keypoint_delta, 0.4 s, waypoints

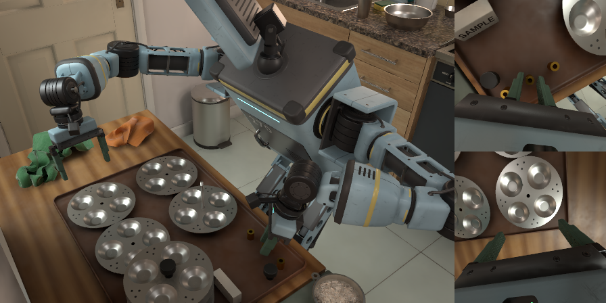R -378 701 899, 17 97 -19, -77 1 -64, 110. L 89 765 682, -32 95 3, 10 1 100, 28. Base. Camera 796, 0 59 81, 100 0 0

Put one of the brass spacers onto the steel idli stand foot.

R500500500 L500510500501499501501499501 B500500500
